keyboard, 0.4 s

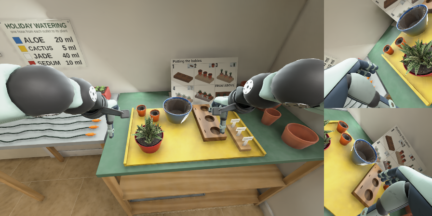R 185 320 319, 0 100 0, -6 0 100, 81, tips 13 -10 103, 18 89 104, 3 90 105, -11 90 102. L -157 319 303, 0 100 0, 6 0 -100, 81, tips 13 10 103, 18 -89 104, 3 -89 105, -11 -90 102. Base. Camera 550, 0 64 77, 100 0 0

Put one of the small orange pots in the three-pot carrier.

R> d1 L> d1 B 23 -77 3.4
